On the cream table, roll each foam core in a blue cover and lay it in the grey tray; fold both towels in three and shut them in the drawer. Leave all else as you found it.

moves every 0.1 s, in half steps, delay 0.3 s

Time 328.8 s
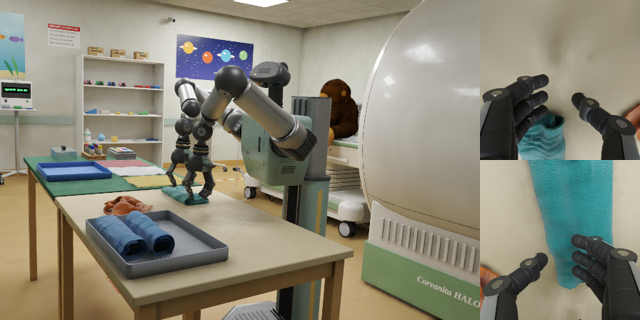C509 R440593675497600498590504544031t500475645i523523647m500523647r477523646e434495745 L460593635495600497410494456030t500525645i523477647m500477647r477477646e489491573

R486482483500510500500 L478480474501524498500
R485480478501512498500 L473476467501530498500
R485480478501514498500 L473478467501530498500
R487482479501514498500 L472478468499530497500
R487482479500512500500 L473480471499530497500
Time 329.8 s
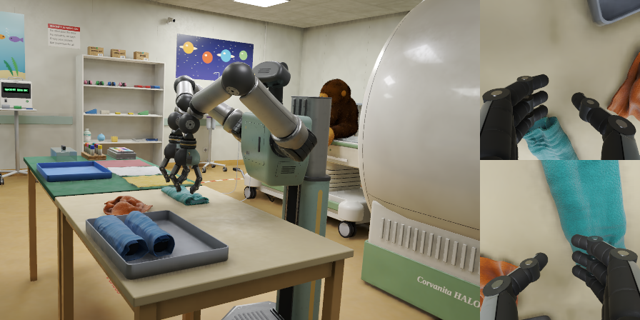C509 R434587668498600499596502529031t500475645i523523647m500523647r477523646e434493739 L449585624497600499400497492030t500525645i523477647m500477647r477477646e495488568

R486492476500512500500 L464490475498530499500
R486494476501512498500 L463492477499528497500
R486494476501512498500 L462494479501528498500
R485496473500512500500 L459496479500530500500
R485498473499512502500 L459498479500530500500
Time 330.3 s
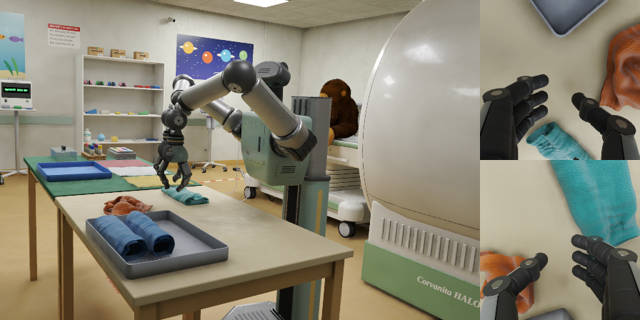C509 R429584661499600500599501517031t500475645i523523647m500523646r477523646e434492732 L439582616499600500402499519030t500525645i523477647m500477647r477477646e495486569

R485500473500512500500 L458500481500530500500
R485500473500512500500 L456500480500530500500
R486500472500512500500e503498470 L454500479499530502500
R486498472500510500500e509490468 L456500480499528502500
R486498472499510502500e512486466 L457502478500528500500
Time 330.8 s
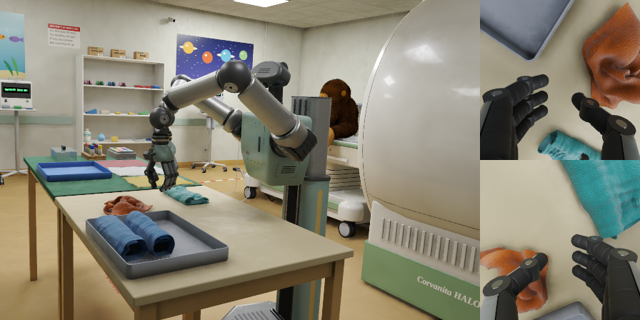C509 R424584654500600500600500505031t500475645i523523647m500523646r477523646e433493725 L428581611500600500411500546030t500525645i523477647m500477647r477477646e491487574

R487500470499510502500e508494465 L454502476502530501500
R485502469500512500500e502504464 L451504477501530503500e469524524
R485504469500512500500 L453504478499528502500e465532522
R485504469500510500500 L451506477499528502500e461540524
R486504467498510499500 L451508477500530500500e458546529
